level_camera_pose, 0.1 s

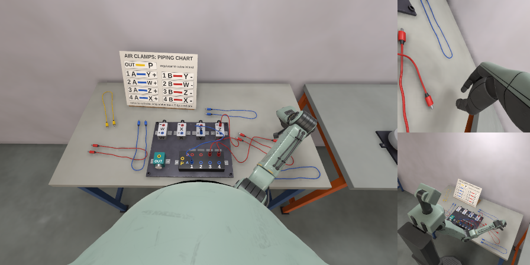R 438 731 534, 42 90 10, -16 -3 99, 10, tips 20 35 149, 21 77 150, 8 53 90, -13 49 79. Base. Head 0 56. Camera 810, 0 83 56, 100 0 0
R610683384542590510484497599010t500500500i500500500m500500500r500500500 B500500500 E500500

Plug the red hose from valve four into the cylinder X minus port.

R606686380558582505495498600010
